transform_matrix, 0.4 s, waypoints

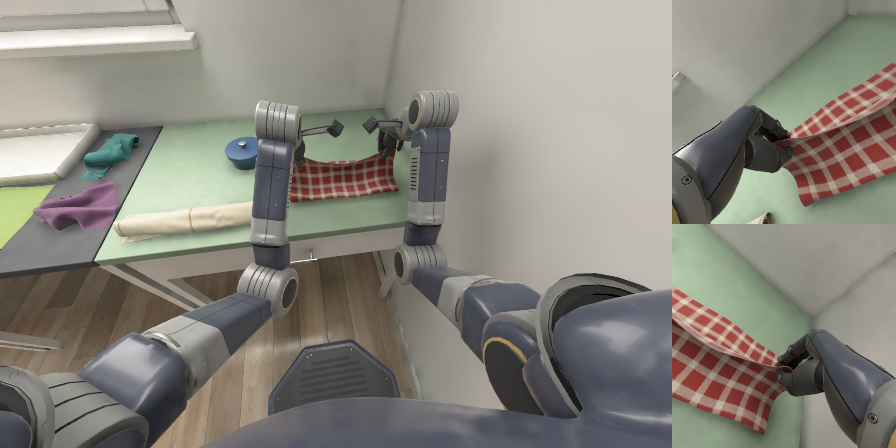R 610 -225 895, 12 0 -99, 99 0 12, 0, tips 15 43 123, 21 54 125, 4 53 125, -12 48 122, -28 51 110. L 609 16 894, 12 0 -99, -99 0 -12, 0, tips 17 -43 123, 22 -56 126, 4 -54 125, -13 -49 122, -28 -51 109. Base. Head -9 54. Camera 106 -12 1298, 57 -9 -82, -15 -99 0
right matrix: -0.003 0.993 0.116 0.610 1.000 0.002 0.001 -0.225 0.001 0.116 -0.993 0.895; gripper: 0.000; thumb: 0.015 0.043 0.123; index: 0.021 0.054 0.125; middle: 0.004 0.053 0.125; ring: -0.012 0.048 0.122; little: -0.028 0.051 0.110
left matrix: 0.002 -0.993 0.117 0.609 -1.000 -0.002 0.002 0.016 -0.001 -0.117 -0.993 0.894; gripper: 0.000; thumb: 0.017 -0.043 0.123; index: 0.022 -0.056 0.126; middle: 0.004 -0.054 0.125; ring: -0.013 -0.049 0.122; little: -0.028 -0.051 0.109
base: 0.000 0.000 0.000
head: -0.149 0.950

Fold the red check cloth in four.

right matrix: -0.003 0.999 0.054 0.637 1.000 0.003 0.003 -0.224 0.003 0.054 -0.999 0.869; thumb: 0.017 0.056 0.118; index: 0.020 0.044 0.121; middle: 0.004 0.050 0.123; ring: -0.012 0.049 0.122; little: -0.027 0.051 0.110
left matrix: 0.001 -0.999 0.054 0.636 -1.000 -0.001 -0.004 0.017 0.004 -0.054 -0.999 0.869; thumb: 0.017 -0.057 0.117; index: 0.021 -0.046 0.122; middle: 0.004 -0.050 0.123; little: -0.027 -0.052 0.109
head: -0.149 0.949
